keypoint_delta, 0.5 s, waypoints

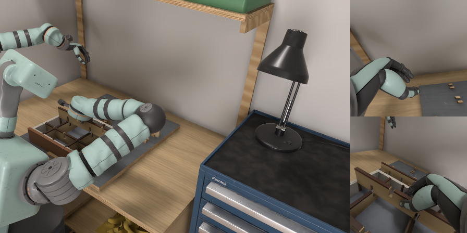R -305 722 1093, -39 88 28, 48 -7 88, 3, tips 13 31 105, 17 47 105, 2 46 106. L -367 604 1416, 53 84 -12, -23 0 -97, 22, tips 13 -22 105, 18 -57 105, 3 -57 105. Base. Camera 839, 4 52 85, 100 -8 0

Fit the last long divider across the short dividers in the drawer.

R501511499500497506495498499t499514495i500492497m501493496 L500500500499500496501500504t500500500m500500500 B500500500
